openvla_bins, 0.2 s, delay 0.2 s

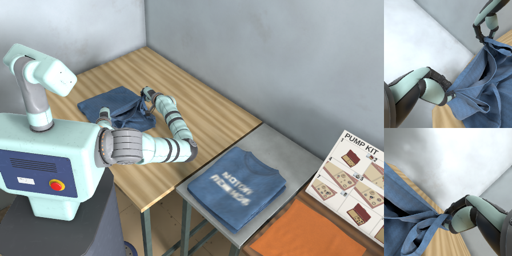R -230 -146 1673, -37 23 90, -42 -91 6, 0, tips 14 36 102, 18 48 105, 3 47 104. L -384 -49 1567, -17 17 97, 16 98 -15, 0, tips 14 -34 103, 18 -46 105, 4 -46 104. Base. Camera 1174, 5 -72 -69

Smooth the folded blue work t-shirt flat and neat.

129 131 129 126 128 127 0 128 128 128 128 128 128 128 128 128 129 131 129 125 127 129 0 128 128 128 128 128 128 128 128 128 128 128 128
